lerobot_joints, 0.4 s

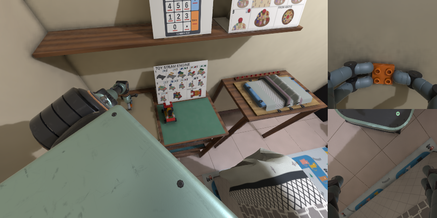R joints -29 11 64 16 -36 -23, 102 -331 628, 0 0 -100, 97 26 0, 126, tips 0 -75 146, 12 74 147, -12 74 147. L joints 12 44 33 51 -61 13, 332 657 803, 0 0 -100, -57 -82 0, 27, tips 0 23 128, 12 -21 130, -12 -21 130. Torso joints 875. Base. Head 44 56. Camera 102 50 1625, 40 39 -83, 69 -72 0
{"right_j1.pos": -29.0, "right_j2.pos": 11.0, "right_j3.pos": 64.1, "right_j4.pos": 16.2, "right_j5.pos": -35.6, "right_j6.pos": -22.7, "right_grip.pos": 100, "right_thumb_x.pos": 0.0, "right_thumb_y.pos": -75.0, "right_thumb_z.pos": 145.6, "right_index_x.pos": 11.5, "right_index_y.pos": 73.7, "right_index_z.pos": 146.7, "right_middle_x.pos": -11.5, "right_middle_y.pos": 73.7, "right_middle_z.pos": 146.7, "left_j1.pos": 11.9, "left_j2.pos": 44.1, "left_j3.pos": 32.8, "left_j4.pos": 51.0, "left_j5.pos": -61.3, "left_j6.pos": 13.3, "left_grip.pos": 21, "left_thumb_x.pos": 0.0, "left_thumb_y.pos": 23.0, "left_thumb_z.pos": 128.1, "left_index_x.pos": 11.5, "left_index_y.pos": -20.6, "left_index_z.pos": 129.5, "left_middle_x.pos": -11.5, "left_middle_y.pos": -21.1, "left_middle_z.pos": 129.5, "t1.pos": 875.1, "forward.pos": 0.0, "left.pos": 0.0, "turn_left.pos": 0.0, "pan.pos": 43.9, "tilt.pos": 55.9}

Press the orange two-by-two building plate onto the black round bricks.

{"right_j1.pos": -29.1, "right_j2.pos": 11.0, "right_j3.pos": 64.1, "right_j4.pos": 16.2, "right_j5.pos": -35.5, "right_j6.pos": -22.8, "right_grip.pos": 100, "right_thumb_x.pos": 0.0, "right_thumb_y.pos": -74.9, "right_thumb_z.pos": 145.6, "right_index_x.pos": 11.5, "right_index_y.pos": 73.6, "right_index_z.pos": 146.8, "right_middle_x.pos": -11.5, "right_middle_y.pos": 73.6, "right_middle_z.pos": 146.8, "left_j1.pos": 7.0, "left_j2.pos": 46.5, "left_j3.pos": 41.1, "left_j4.pos": 53.2, "left_j5.pos": -64.1, "left_j6.pos": 17.8, "left_grip.pos": 9, "left_thumb_x.pos": 0.0, "left_thumb_y.pos": 14.7, "left_thumb_z.pos": 125.7, "left_index_x.pos": 11.5, "left_index_y.pos": -14.8, "left_index_z.pos": 127.8, "left_middle_x.pos": -11.5, "left_middle_y.pos": -15.3, "left_middle_z.pos": 127.7, "t1.pos": 875.1, "forward.pos": 0.0, "left.pos": 0.0, "turn_left.pos": 0.0, "pan.pos": 43.7, "tilt.pos": 55.9}
